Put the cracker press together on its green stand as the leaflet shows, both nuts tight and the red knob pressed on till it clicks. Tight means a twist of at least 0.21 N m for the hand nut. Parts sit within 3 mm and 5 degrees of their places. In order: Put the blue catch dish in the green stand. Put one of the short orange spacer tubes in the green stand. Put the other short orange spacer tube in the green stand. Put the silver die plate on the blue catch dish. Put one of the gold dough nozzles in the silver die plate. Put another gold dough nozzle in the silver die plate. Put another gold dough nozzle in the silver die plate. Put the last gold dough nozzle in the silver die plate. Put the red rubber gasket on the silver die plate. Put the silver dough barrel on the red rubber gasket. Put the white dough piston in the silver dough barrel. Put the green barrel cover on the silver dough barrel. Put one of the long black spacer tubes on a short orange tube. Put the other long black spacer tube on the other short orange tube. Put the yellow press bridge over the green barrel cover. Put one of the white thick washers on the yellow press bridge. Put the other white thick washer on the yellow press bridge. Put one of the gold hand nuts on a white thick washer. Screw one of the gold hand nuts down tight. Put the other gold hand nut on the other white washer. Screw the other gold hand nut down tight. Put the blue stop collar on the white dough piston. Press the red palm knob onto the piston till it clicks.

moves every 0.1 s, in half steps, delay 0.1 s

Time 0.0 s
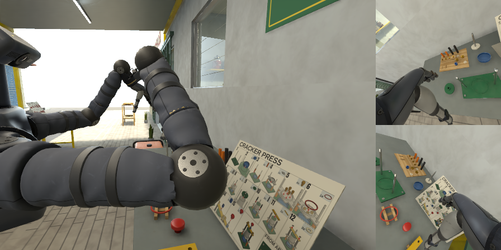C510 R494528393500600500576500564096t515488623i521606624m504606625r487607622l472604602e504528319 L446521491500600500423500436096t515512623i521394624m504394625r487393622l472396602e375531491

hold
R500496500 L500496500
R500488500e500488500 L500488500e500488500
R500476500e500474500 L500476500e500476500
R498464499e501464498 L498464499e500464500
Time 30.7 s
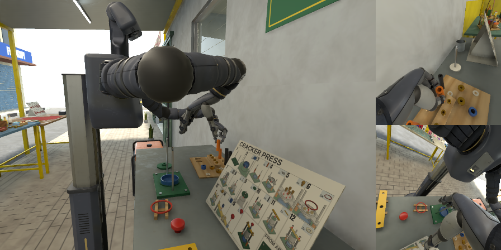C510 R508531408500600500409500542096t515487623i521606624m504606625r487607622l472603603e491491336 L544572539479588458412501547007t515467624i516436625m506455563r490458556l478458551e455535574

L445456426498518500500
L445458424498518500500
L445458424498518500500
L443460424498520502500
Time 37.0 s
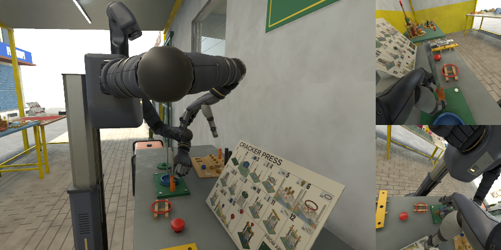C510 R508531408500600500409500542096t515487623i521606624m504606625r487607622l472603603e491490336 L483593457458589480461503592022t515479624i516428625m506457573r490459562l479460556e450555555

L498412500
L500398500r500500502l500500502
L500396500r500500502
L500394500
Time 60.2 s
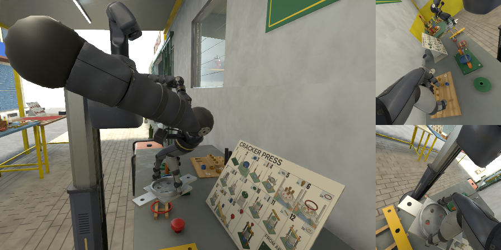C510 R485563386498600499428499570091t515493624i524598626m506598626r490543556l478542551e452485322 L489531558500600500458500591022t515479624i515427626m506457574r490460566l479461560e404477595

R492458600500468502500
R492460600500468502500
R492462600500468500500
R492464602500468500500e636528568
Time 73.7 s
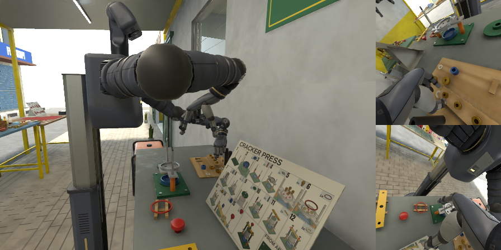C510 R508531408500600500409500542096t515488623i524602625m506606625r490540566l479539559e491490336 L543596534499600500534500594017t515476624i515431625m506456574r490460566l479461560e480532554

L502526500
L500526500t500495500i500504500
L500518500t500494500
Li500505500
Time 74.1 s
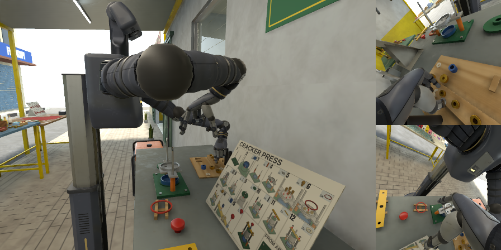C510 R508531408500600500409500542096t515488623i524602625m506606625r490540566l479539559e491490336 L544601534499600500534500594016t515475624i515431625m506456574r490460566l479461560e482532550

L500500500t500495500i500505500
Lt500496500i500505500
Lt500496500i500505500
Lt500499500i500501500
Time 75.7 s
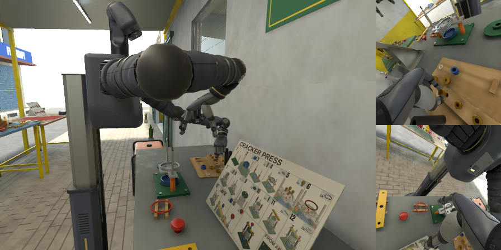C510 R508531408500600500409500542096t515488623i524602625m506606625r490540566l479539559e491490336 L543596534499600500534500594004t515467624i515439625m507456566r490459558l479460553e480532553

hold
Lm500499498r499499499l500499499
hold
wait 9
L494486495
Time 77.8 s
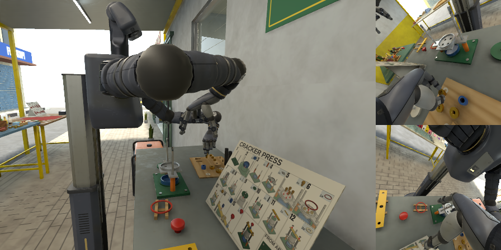C510 R508530408500600500409500542096t515488623i524603625m506606625r490540566l479539559e491490336 L524583515501600500539500592005t516467624i516439625m507455563r490457556l478458551e465539563

L429478431498506502500
L427480430498506502500
L427482430498506502500
L427484430498504500500
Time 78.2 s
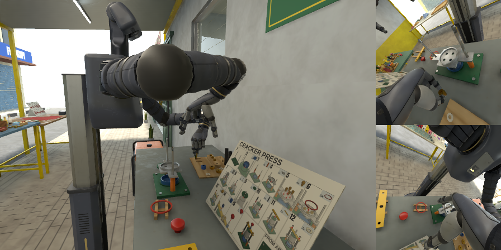C510 R508531408500600500409500542096t515488623i524603625m506606625r490540566l479539559e491490336 L508578499500600499544501590005t516467624i516439625m507455563r490457556l478458551e459543564

L427486430498504500500
L427490430498506502500
L429494431498506502500
L436502437498506500500
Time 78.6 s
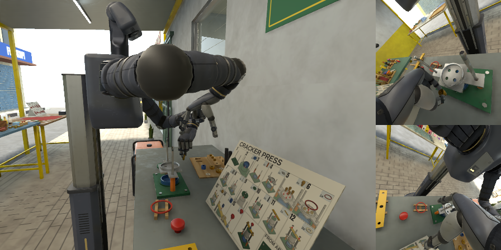C510 R508531408500600500409500542096t515488623i524603625m506606625r490540566l479539559e491490336 L492576484500600498547502588005t516467624i516439625m507455563r490457556l478458551e456548561

L445510448
L465522468
L487526487
L496518498
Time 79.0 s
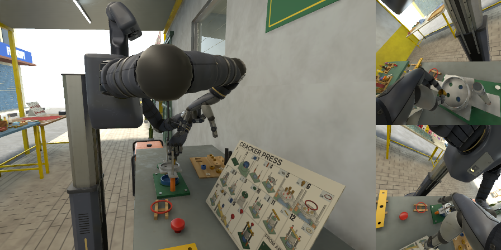C510 R508531408500600500409500542096t515488623i524603625m506606625r490540566l479539559e491490336 L483578474501600498549502587005t516467624i516439625m507455563r490457556l478458551e454552556

L500506502498502500500
hold
L500500500
hold
hold
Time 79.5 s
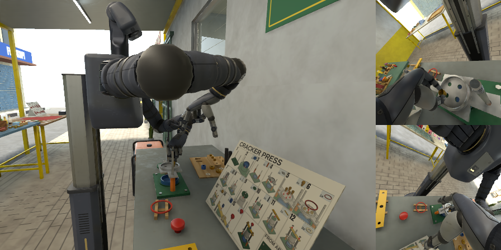C510 R508531408500600500409500542096t515488623i524604625m506606625r490540566l479539559e491490336 L482581474501600497550503587005t516467624i516439625m507455563r490457556l478458551e453553556

hold
Lt500490497
hold
hold
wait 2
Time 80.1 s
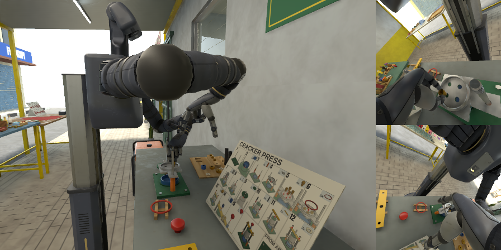C510 R508531408500600500409500542096t515488623i524604625m506606625r490540566l479539559e491490336 L482581474501600497550503587005t515467624i516439626m507455563r490457556l478458551e453553556

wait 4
L502502500500500502500
L504506500
L504510500500500502500
L500514500
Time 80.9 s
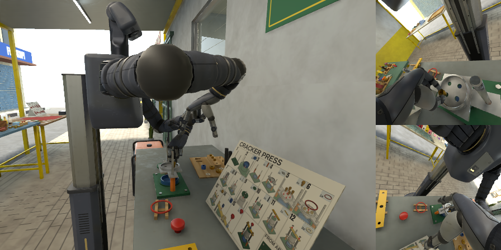C510 R508531408500600500409500542096t515488623i524604625m506606625r490540566l479539559e491490336 L483582474499600497550503587005t515467624i516439626m507455563r490457556l478458551e453553556

L498510500
L500504500
L500500500
hold
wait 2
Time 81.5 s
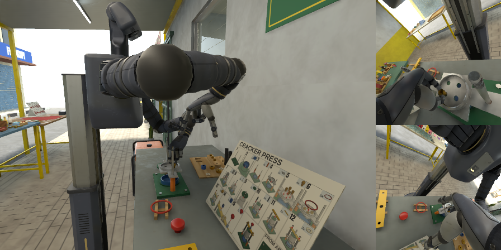C510 R508531408500600500409500542096t515488623i524604625m506606625r490540566l479539559e491490336 L483583474499600496550504587005t515467624i516439626m507455563r490457556l478458551e453553556

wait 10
L500504500
L500510500
L500514500
L500514500t501493498i501509497
L500510500t500498499i500503499
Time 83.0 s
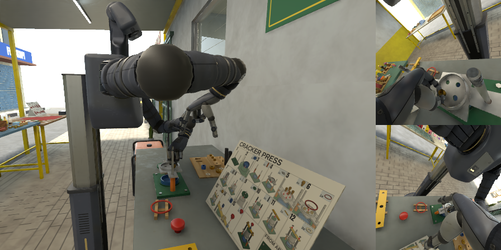C510 R508531408500600500409500542096t515488623i524604625m506606625r490540566l479539559e491490336 L483585474499600496550504587005t515467624i516439626m507455563r490457556l478458551e452554556

Lt500501500i500499500
Lt500502500i500497500
L500500500t500503500i500496500
Lt500504500i500496500
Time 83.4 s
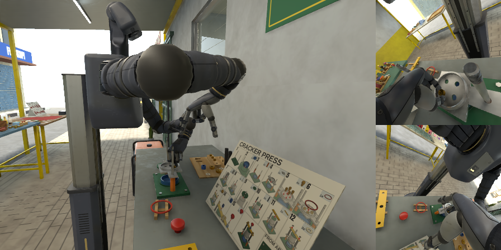C510 R508531408500600500409500542096t515488623i524604625m506606625r490540566l479539559e491490336 L483587474499600497550504587007t515469624i516438626m507455563r490457556l478458551e452554555

Lt500505500i500495500m500501505r500500503l501502503
Lm500501506r500501504l500501503
Li499498500m500500506r500502507l500501504
Lm500500506r500501504l500501502
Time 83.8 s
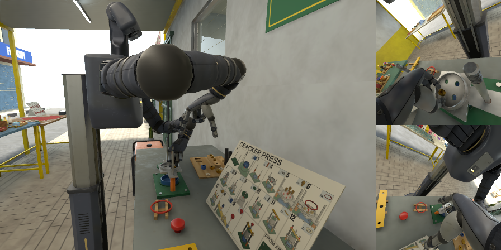C510 R508531408500600500409500542096t515488623i524604625m506606625r490540566l479539559e491490336 L483587474499600496550504587014t515474624i516432625m507456566r490458558l478459553e451554555

Lm500500502r500499504l501502504
Lm499500502r500500502
Lm499500502r500500502l501501503
Lm500501503
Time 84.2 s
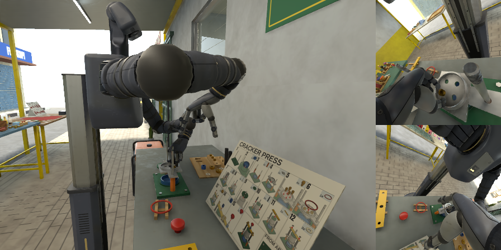C510 R508531408500600500409500542096t515488623i524604625m506606625r490540566l479539559e491490336 L483587474499600496550504587015t515474624i515431626m507456571r490458563l478461557e451554555

Lm500500502r500500501l500500502
Lm500500502r500501501
hold
Lr500501501
hold
L500496500
L500482502
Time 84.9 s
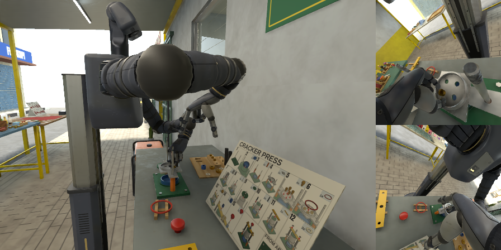C510 R508531408500600500409500542096t515488623i524604625m506606625r490540566l479539559e491490336 L483586474499600496550504587015t515474624i515431626m506457574r490460566l478461560e451554555

L503470506
L516464522500498500500
L532468539500494500500
L549480557502492500500
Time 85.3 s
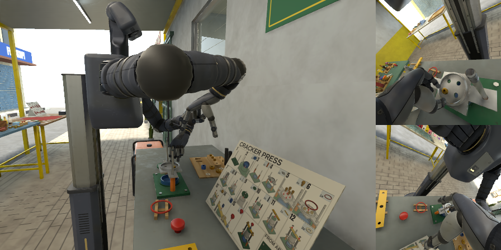C510 R508531408500600500409500542096t515488623i524604625m506606625r490540566l479539559e491490336 L486580477499600496548504587015t515474624i515431626m506457574r490460566l478461560e453552557

L557492570502490500500t500501500i500499500
L563500577502490500500
L564504579502490500500
L567506577500488500500
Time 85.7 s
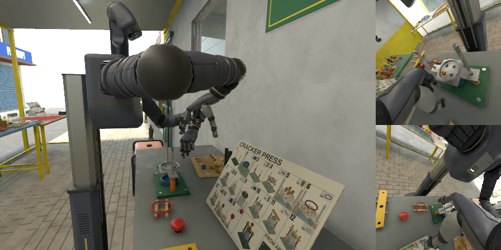C510 R508531408500600500409500542096t515488623i524604625m506606625r490540566l479539559e491490336 L498578493499600497542503591016t515475624i515430626m506457574r490460566l478461560e454547564

L567510577500488500500
L565512577502490498500
L564514579502490498500
L564516579502490500500
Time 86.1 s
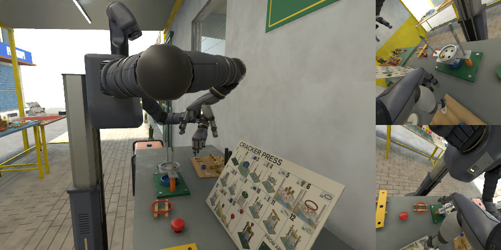C510 R508531408500600500409500542096t515488623i524604625m506606625r490540566l479539559e491490336 L513581510500600498534502594017t515475624i515430626m506457574r490460566l478461560e455542568

L565516577502490500500
L565518575502490498500
L563522575504488498500
L563526575504488498500
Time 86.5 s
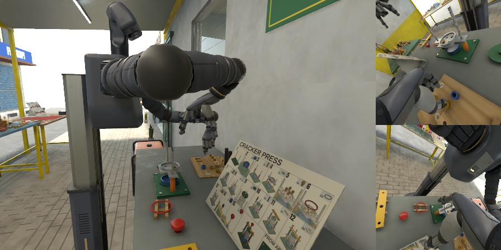C510 R508531408500600500409500542096t515488623i524604625m506606625r490540566l479539559e491490336 L527585528500600498526502597017t515475624i515430626m506457574r490460566l478461560e461538568

L561528570502490498500
L552530562502492498500
L541532548502494498500
L525532529
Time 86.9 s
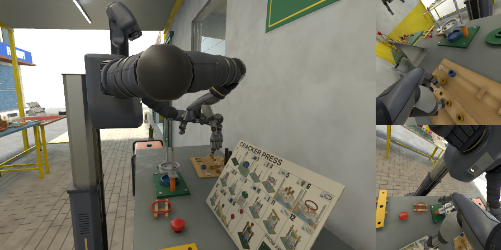C510 R508531408500600500409500542096t515488623i524604625m506606625r490540566l479539559e491490336 L539591543500600499519501598017t515475624i515430626m506457574r490460566l478461560e470534564

L511528513502498500500
L502516504
hold
L500500500
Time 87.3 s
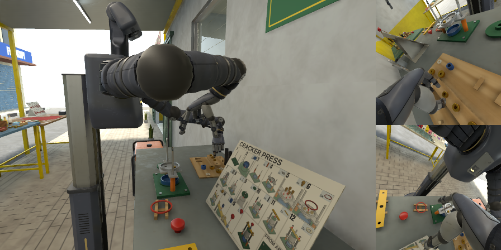C510 R508531408500600500409500542096t515488623i524604625m506606625r490540566l479539559e491490336 L541596545499600500518500598017t515475624i515430626m506457574r490460566l478461560e474533560

hold
hold
hold
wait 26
L500510498
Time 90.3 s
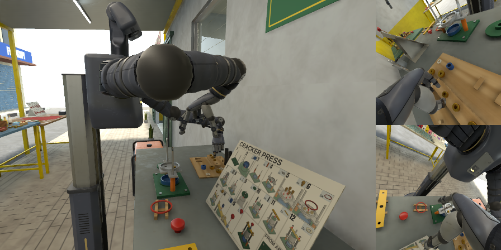C510 R508531408500600500409500542096t515488623i524604625m506606625r490540566l479539559e491490336 L541596545500600500518500598017t515475624i515430626m506457574r490460566l478461560e474533560

L500522498
L500528498
L500524500t500497501i500505500
L500516500t500496500i500506500
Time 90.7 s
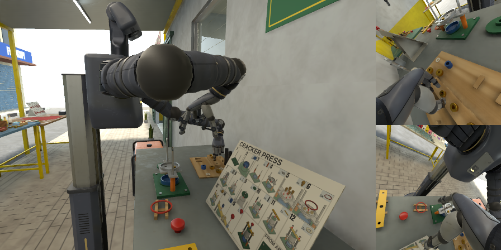C510 R508531408500600500409500542096t515488623i524604625m506606625r490540566l479539559e491490336 L542600545500600500518500598017t515475624i515430626m506457574r490460566l478461560e475533558

Lt500495500i500506500
L500502500t500495500i501506500
Lt500496500i501506500
Lt500496500i501506500
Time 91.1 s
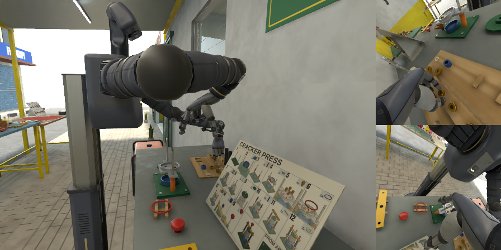C510 R508530408500600500409500542096t515488623i524604625m506606625r490540566l479539559e491490336 L542602545500600500518500598008t515470624i516437626m506457574r490460566l478461560e476534557

Lt500498500i500503500
Lt500496499i500505498l501500499
Lt501491497i501509496m500500497r500499498l501499498
Lt501488496i502512495r500500497l501500497
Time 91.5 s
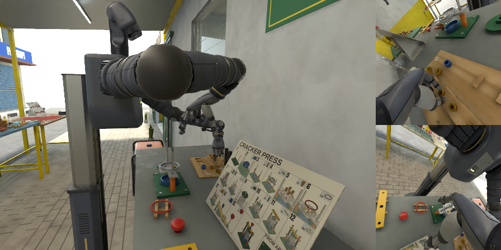C510 R508531408500600500409500542096t515488623i524604625m506606625r490540566l479539559e491490336 L542602545500600500518500598006t515469625i516440626m506457574r490460566l479461559e476534557

L500498500i502511496m500500497l501500497
L500486500m500500497r500500497l501500497
L500474500m500500497r500500497
L500470500m500500497l500500498
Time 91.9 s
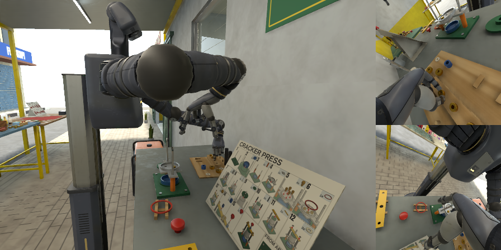C510 R508531408500600500409500542096t515488623i524604625m506606625r490540566l479539559e491490336 L542600545500600500518500598005t515468624i516441625m506456570r490460562l479461556e476534558

L500472500m500500497r500500497l500500498
L500482500
Lm500500497r500499497l500499498
hold
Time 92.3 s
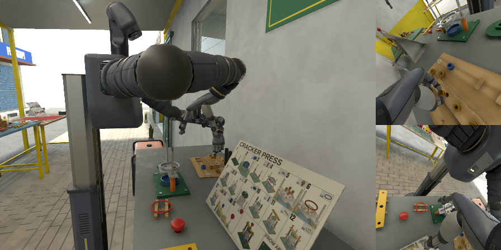C510 R508531408500600500409500542096t515488623i524604625m506606625r490540566l479539559e491490336 L542596545500600500518500598005t515468624i516441625m506456567r490460559l479461554e474533560

Lm500500497l500499498
hold
Lm500499498r500499499l500499499
hold
hold
Lm500500499r499499499l500499499
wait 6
L496486498
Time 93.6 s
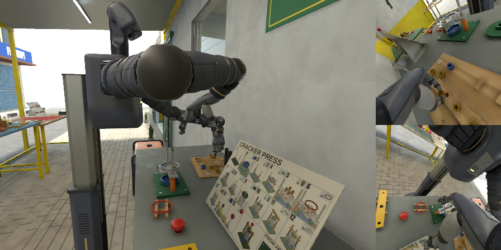C510 R508531408500600500409500542096t515488623i524604625m506606625r490540566l479539559e491490336 L542596545500600500518500598005t515468624i516441625m506455563r490458556l478458551e474533560

L489472491500502500500
L474466477500504498500
L458464462498506498500
L443464448498508500500e448514533
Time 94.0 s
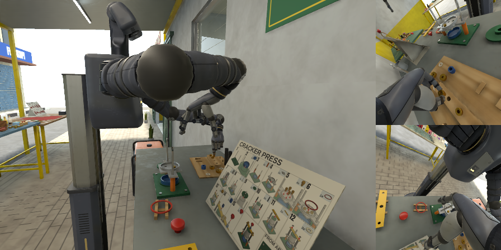C510 R508531408500600500409500542096t515488623i524604625m506606625r490540566l479539559e491490336 L539591543500600500519500598005t515468624i516441625m506455563r490458556l478458551e470534563

L432466439498508500500e449512531
L428470434498510500500
L426474434498510500500
L426478432498510502500
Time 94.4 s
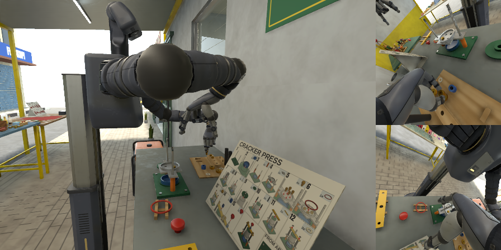C510 R508530408500600500409500542096t515488623i524604625m506606625r490540566l479539559e491490336 L525583530502600500526500597005t515468624i516441625m506455563r490458556l478458551e459537570

L426478432498510502500
L424480432498510500500
L424482432498510500500
L424484432498510500500
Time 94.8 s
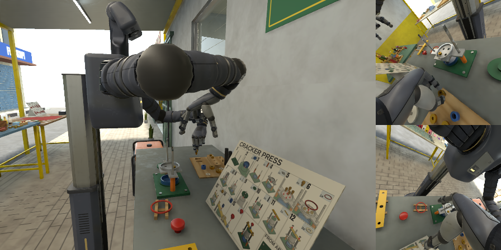C510 R508531408500600500409500542096t515488623i524604625m506606625r490540566l479539559e491490336 L511579517502600499532500595005t515468624i516441625m506455563r490458556l478458551e451540572

L426486432498512500500
L426490432498512502500
L424492432498510502500
L424496432498510500500
